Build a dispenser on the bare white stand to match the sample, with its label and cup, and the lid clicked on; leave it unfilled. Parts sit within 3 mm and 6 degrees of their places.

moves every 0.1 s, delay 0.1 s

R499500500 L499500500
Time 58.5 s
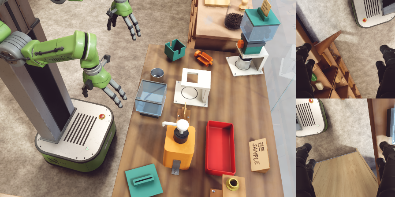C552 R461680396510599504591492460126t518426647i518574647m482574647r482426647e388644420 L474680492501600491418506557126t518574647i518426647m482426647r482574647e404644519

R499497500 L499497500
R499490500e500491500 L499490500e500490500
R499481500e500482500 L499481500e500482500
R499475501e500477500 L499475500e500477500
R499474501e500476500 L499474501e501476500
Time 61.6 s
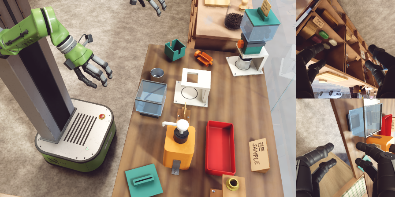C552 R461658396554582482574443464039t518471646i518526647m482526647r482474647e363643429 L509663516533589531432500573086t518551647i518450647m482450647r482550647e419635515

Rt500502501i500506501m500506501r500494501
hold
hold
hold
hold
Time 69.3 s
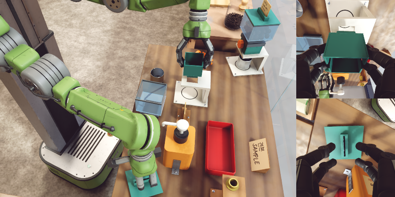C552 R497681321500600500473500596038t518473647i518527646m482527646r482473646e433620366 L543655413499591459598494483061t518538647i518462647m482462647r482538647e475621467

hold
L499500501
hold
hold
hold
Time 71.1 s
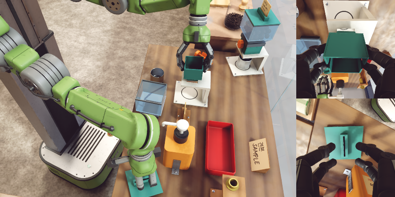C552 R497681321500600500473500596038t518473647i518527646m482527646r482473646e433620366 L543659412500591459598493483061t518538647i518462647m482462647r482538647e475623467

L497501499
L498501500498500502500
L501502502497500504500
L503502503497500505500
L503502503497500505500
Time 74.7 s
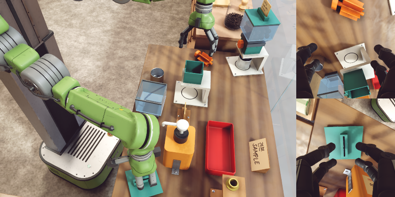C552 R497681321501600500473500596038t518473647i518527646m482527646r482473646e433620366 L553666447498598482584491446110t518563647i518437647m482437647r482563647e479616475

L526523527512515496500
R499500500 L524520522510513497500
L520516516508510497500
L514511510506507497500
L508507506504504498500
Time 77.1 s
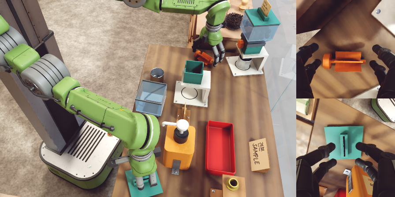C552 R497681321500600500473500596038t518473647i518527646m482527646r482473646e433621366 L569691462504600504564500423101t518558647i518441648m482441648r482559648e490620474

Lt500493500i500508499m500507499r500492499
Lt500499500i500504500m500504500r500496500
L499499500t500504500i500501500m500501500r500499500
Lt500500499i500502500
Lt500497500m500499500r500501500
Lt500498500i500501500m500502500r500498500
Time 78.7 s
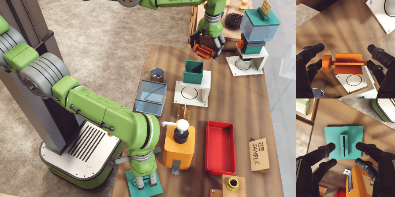C552 R497681321500600500473500596038t518473647i518527646m482527646r482473646e433619366 L562670450504600503579499439083t518550647i518451646m482448647r482552647e486617470

L482459468500484501500m500504500r500495500
L482460467500484501500
L480466464500484501500m500505500r500495500
L479473463500484501500m500506500
L479483463500484501500r500495500
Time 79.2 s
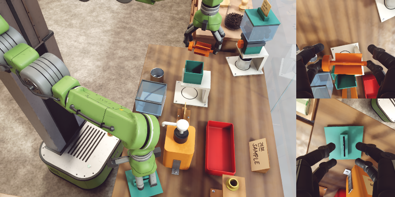C552 R497681321500600500473500596038t518473647i518527646m482527646r482473646e433619366 L552651432502600505593500464084t518550647i518450646m482448646r482551646e483608462

L481490466500485500500m500506500r500494500
L484498472500489500500m500506500
L488503479500494500500m500507500
L493505488r500493500
L496505495
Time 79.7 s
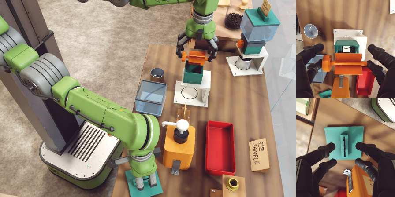C552 R497681321500600500473500596038t518473647i518527646m482527646r482473646e433619366 L544649417501600506598500482084t518550647i518450646m482448646r482552646e480607455

L498504500m500508501
Lr500492501
L499500501
hold
Lm500509500
Lr500491500
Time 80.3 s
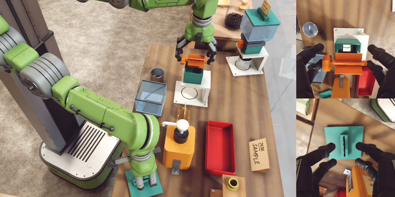C552 R497681321500600500473500596038t518473647i518527646m482527646r482473646e433619366 L543651417501600505598500482084t518550647i518450646m482448647r482552647e480609454

hold
Lm500509500
L499499502m500510500r500490500
hold
L498500502
Lr500489500
L499499502m500511500
hold
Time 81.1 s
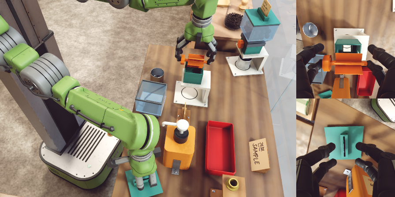C552 R497681321500600500473500596038t518473647i518527646m482527646r482473646e433619366 L543651417501600505598500482084t518550647i518450646m482449647r482551647e480609454

L499499501
Lr500488500
L499500501
L499502501501500501500m500512500
L499504501
L499506501
L499508502r500487500
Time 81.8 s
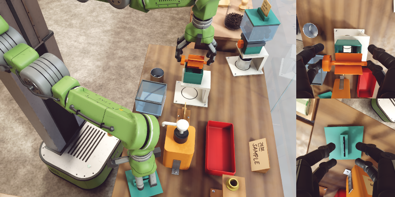C552 R497681321500600500473500596038t518473647i518527646m482527646r482473646e433619366 L543652417500600506598501482084t518550647i518450646m482449647r482551647e480609454

L499510502m500513500
L499511501
L498513501
L498513501r500486500
L499514501m500514500
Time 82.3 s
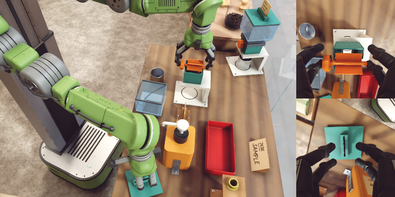C552 R497681321500600500473500596038t518473647i518527646m482527646r482473646e433619366 L543658417500600506598501482084t518550647i518450646m482449647r482551647e480613454

L500511501
L499511501
L499508501
L499506501r500485500
Lm500515500
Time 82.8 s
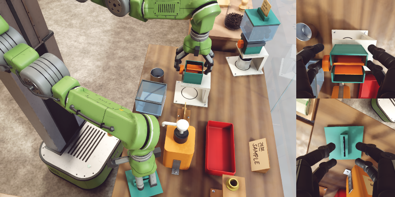C552 R497681321500600500473500596038t518473647i518527646m482527646r482473646e433619366 L544664417500600506598501482084t518550647i518450646m482449647r482551647e479617455

L498501501
Lr500485499
hold
L499499501r500484499
Lt500502500i500498500m500514500r500486500
R499501501 Lt500508500i500492500m500508501r500493501
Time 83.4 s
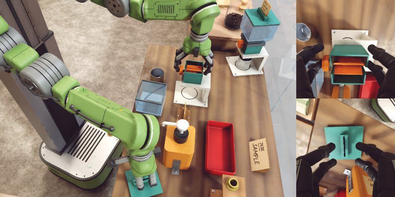C552 R497681321500600500473500596038t518473647i518527646m482527646r482473646e433619366 L543665417500600506598501482084t518550647i518450646m482449647r482551646e479618455

R500504500 L499498501t500510500i500489500m500503502r500497502
R500508500 Lm500501502r500499502
R500511499 Lm500500501r500500502
R500515499 Lm500499501r500501501
R500517499t500502500i500499500m500499500r500501500 Lm500498500r500503500
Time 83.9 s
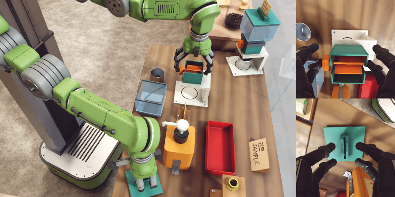C552 R497685321500600500473500596038t518473647i518527646m482527646r482473646e433621365 L543664417500600506598501482104t518560647i518440646m482447648r482552648e479617455

R499516500t500504500i500496500m500496500r500504500 L499497501m500496500r500504500
R499513501499501500500t500506500i500494500m500494500r500506500 L499493501m500494499r500506499
R499508501t500510500i500489500m500489500r500511500 L498486500m500494498r500506498
R499505501500500500500t500512500i500489500m500489500r500511500 L497480500
Rt500505500i500489500m500489500r500511500 L492479498500505498500t500506500i500494500m500492499r500508499
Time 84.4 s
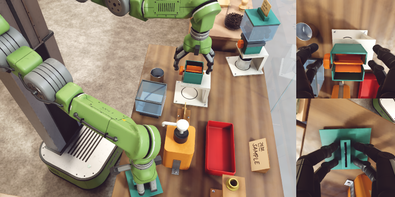C552 R497693320500600500474500597026t518480647i518522646m482522646r482478646e434624365 L543662417500600506598501482105t518560647i518440646m482442648r482558648e479616455

Rt500505500i500495500m500495500r500505500 L487482494499511497500t500507500m500492500r500508500
Rt500502500i500499500m500499500r500501500 L479489490499521494500r500506500
R498501501t500508497i500494497m500493497r500508497 L474496487499530491500i500498500
Rt500512495i500485494m500485494r500515494 L469502484500535489500
Rt500515492i500479490m500479490r500520490 L467504483501536488500
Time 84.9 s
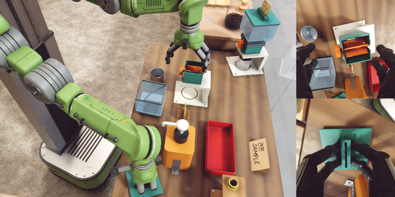C552 R497693320500600500474500596015t518486647i518516647m482516647r482485647e434623365 L536655413511599503589492456118t518567647i518434646m482433647r482567647e470616456

R499498501t500514494m500480491r500519491 L466505483503536487500
R499495501 L466506483505535487500
R500490501 L467506483507534486500
R499488501 L467506484508534486500
R499488501 L466506484509534485500
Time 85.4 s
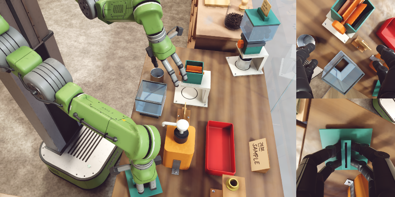C552 R497691320500600500474500596013t518487646i518515646m482515646r482486646e434623365 L519657404533594495541480411118t518567647i518433646m482433647r482567647e452626463

R499490501 L467506484510532485500
L470506485511528486500
R500497501 L475505487510524488500
L482504491508517491500
L488503495505511494500
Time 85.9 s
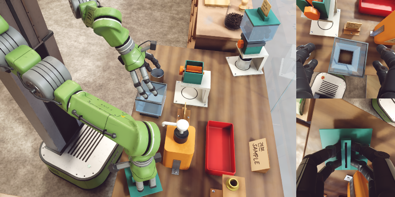C552 R497688320500600500474500596013t518487646i518515646m482515646r482486646e434622365 L504660396552584487485494401118t518567647i518433646m482433647r482567647e440631471

L494501498502506497500
L497500500
L499499501500500500500
hold
hold
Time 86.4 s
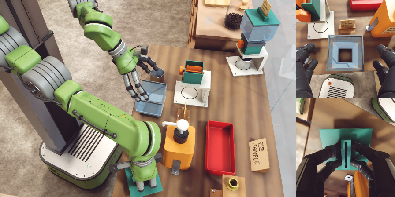C552 R497688320500600500474500596013t518487646i518515646m482515646r482486646e434622365 L501661394555582485474500403118t518567647i518433646m482433647r482567647e438632472

L500502501
L500505501
L502511501
L503516500
L504520500
L504522500t500497500i500502500m500501500r500498500
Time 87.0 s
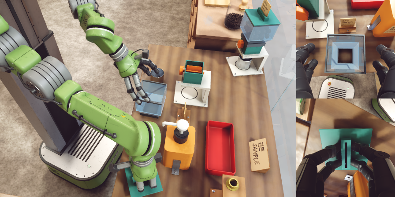C552 R497688320500600500474500596013t518487646i518515646m482515646r482486646e434622365 L502665394555582485475500403118t518567647i518433646m482433647r482567647e438633472

L504520500t500494500i500505500m500504500r500495500
L503516501t500493500i500507500m500506500r500494500
L501511501t500490500i500511500m500510500r500490500
L500507501t500492500i500512500m500511500r500488500
Lt500493500i500505500m500511500r500490500
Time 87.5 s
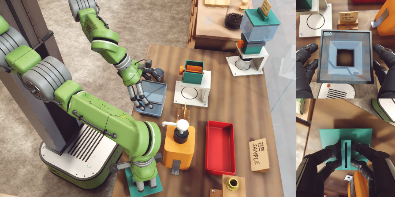C552 R497688320500600500474500596013t518487646i518515646m482515646r482486646e434622365 L504675394555582485475500403103t518559647i518440646m482439647r482560647e438637473

L500500501t500495500i500505500m500504500r500495500
Lt500505500i500503500r500498500
Lt500500501i500513501m500510501r500489501
Lt500493501i500521500m500519500r500480500
Lt500487501i500524500m500523500r500476500
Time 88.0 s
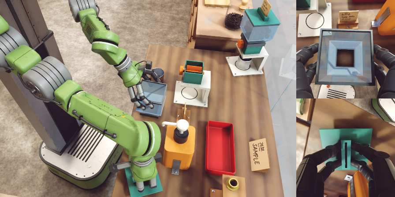C552 R497688320500600500474500596013t518487646i518515646m482515646r482486646e434622365 L504675393555582485475500403095t518557647i518446646m482446647r482555646e438637473

L499497501r500475499
L499494501t500489501
L500487501
L502479502
L504469503
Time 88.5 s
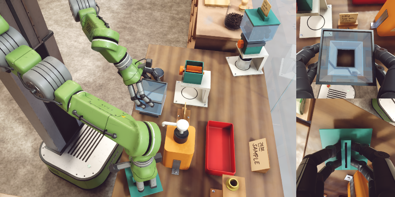C552 R497688320500600500474500596013t518487646i518515646m482515646r482486646e434622365 L504672394555582485474500403091t518556647i518449647m482448647r482555646e438636472

L505460504500499499500
L508452505501498499500
L510449507501498499500
Re501498499 L513449508501498499500e512488484
Re501497499 L517452510501498499500e515494481
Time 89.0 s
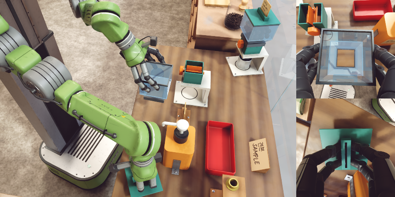C552 R497688320500600500474500596013t518487646i518515646m482515646r482486646e434622365 L509650396557581487476501403091t518555647i518449647m482448647r482555646e441629469

L523457513501498499500e517491484
L529462516501497499500e519490486
Re501499499 L535470520501497498500e521492489
L540476523
L541480524501498499500
